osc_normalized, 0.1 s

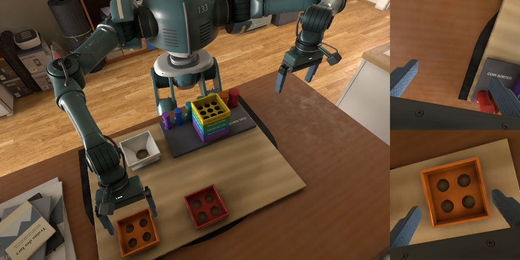R 682 -277 67, 42 7 -91, 17 -99 0, 109. L 404 299 196, 1 1 -100, 20 -98 0, 109. Base. Camera 913 -119 683, -63 9 -77, 21 98 -5

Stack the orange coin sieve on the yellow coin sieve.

[0.000, -0.003, -0.025, 0.000, 0.000, 0.000, -0.99, 0.000, 0.000, 0.000, 0.000, 0.000, 0.000, -0.99, 0.000, 0.000, 0.000]
